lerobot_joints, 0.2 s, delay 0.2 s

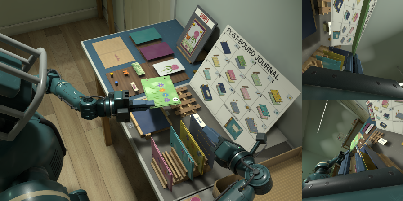R joints 64 30 -36 61 -52 86 -24, 570 -127 230, -8 99 -15, 72 -5 -70, 18. L joints 35 46 -58 136 -23 -57 -16, 479 93 170, 94 -33 1, 1 6 100, 3. Torso joints 301. Base. Camera 146 -652 1021, 29 64 -71, 92 -40 0
{"right_j1.pos": 64.1, "right_j2.pos": 30.4, "right_j3.pos": -35.6, "right_j4.pos": 60.8, "right_j5.pos": -52.3, "right_j6.pos": 86.1, "right_j7.pos": -24.3, "right_grip.pos": 16, "left_j1.pos": 34.9, "left_j2.pos": 45.7, "left_j3.pos": -57.8, "left_j4.pos": 136.2, "left_j5.pos": -23.2, "left_j6.pos": -56.7, "left_j7.pos": -16.1, "left_grip.pos": 3, "t1.pos": 301.4, "forward.pos": 0.0, "left.pos": 0.0, "turn_left.pos": 0.0}

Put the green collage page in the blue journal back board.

{"right_j1.pos": 61.7, "right_j2.pos": 35.4, "right_j3.pos": -32.1, "right_j4.pos": 64.0, "right_j5.pos": -56.2, "right_j6.pos": 90.4, "right_j7.pos": -48.8, "right_grip.pos": 16, "left_j1.pos": 25.2, "left_j2.pos": 42.4, "left_j3.pos": -60.5, "left_j4.pos": 134.4, "left_j5.pos": -39.9, "left_j6.pos": -62.8, "left_j7.pos": -9.9, "left_grip.pos": 0, "t1.pos": 300.7, "forward.pos": -0.1, "left.pos": 0.2, "turn_left.pos": 0.0}
